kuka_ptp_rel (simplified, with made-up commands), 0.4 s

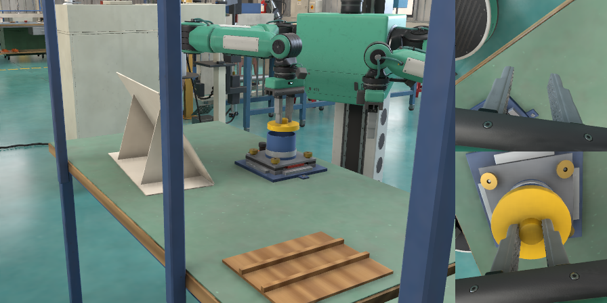R joints 94 21 -91 108 -87 88 19, 494 -4 934, 1 1 -100, 93 -37 0, 26. L joints 67 56 -62 129 86 -104 1, 439 238 919, -1 -1 -100, 93 37 -1, 40. Torso joints 564. Base. Camera 1799 713 1262, -79 -55 -28, -58 82 1

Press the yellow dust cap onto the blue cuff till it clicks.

R: PTP_REL {A1 0.03, A2 0.82, A3 -0.14, A4 1.12, A5 -0.29, A6 0.08, A7 0.48}
R: GRIP(15.6)
L: PTP_REL {A1 0.03, A2 -0.06, A3 -0.01, A4 0.01, A5 0.00, A6 -0.04, A7 0.07}
